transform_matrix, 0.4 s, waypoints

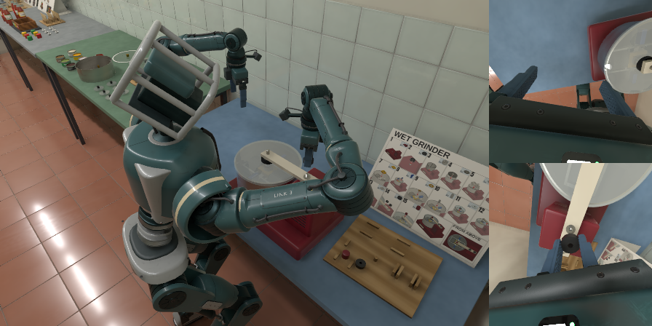R 395 -143 316, 0 -1 -100, 71 71 -1, 29. L 364 248 355, -1 1 -100, -18 -98 0, 110. Base. Camera -117 -727 952, 34 68 -65, 88 -48 -4
right matrix: -0.705 0.709 -0.004 0.395 0.709 0.705 -0.006 -0.143 -0.001 -0.007 -1.000 0.316; gripper: 0.029
left matrix: 0.984 -0.181 -0.009 0.364 -0.180 -0.984 0.006 0.248 -0.010 -0.005 -1.000 0.355; gripper: 0.110
base: 0.000 0.000 0.000

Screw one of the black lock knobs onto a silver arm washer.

right matrix: -0.705 0.709 -0.004 0.396 0.709 0.705 -0.006 -0.143 -0.001 -0.007 -1.000 0.283; gripper: 0.001
left matrix: 0.984 -0.180 -0.009 0.364 -0.180 -0.984 0.006 0.248 -0.010 -0.005 -1.000 0.355
